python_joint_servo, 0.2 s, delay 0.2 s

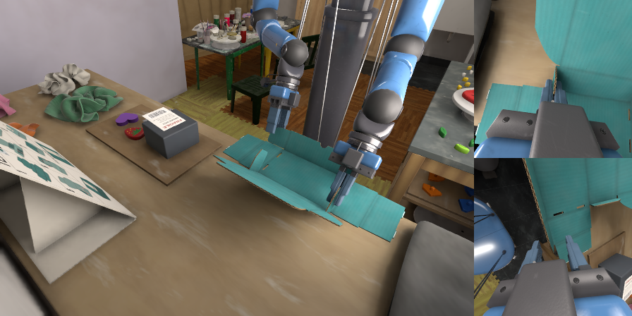R joints -45 -18 112 -18 -71 -34, 374 -28 826, 48 7 -88, 87 -16 46, 50. L joints 2 -5 97 7 -53 -11, 553 211 827, 62 -7 -78, -11 -99 0, 6. Torso joints 731. Base. Camera 1021 245 1286, -65 -41 -64, -54 84 1
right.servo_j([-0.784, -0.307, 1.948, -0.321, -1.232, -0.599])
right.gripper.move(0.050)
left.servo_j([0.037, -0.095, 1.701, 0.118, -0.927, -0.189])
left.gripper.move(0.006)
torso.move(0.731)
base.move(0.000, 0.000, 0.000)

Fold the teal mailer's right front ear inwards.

right.servo_j([-0.670, -0.280, 1.951, -0.266, -1.232, -0.725])
left.servo_j([0.039, -0.087, 1.668, 0.119, -0.915, -0.193])
left.gripper.move(0.000)
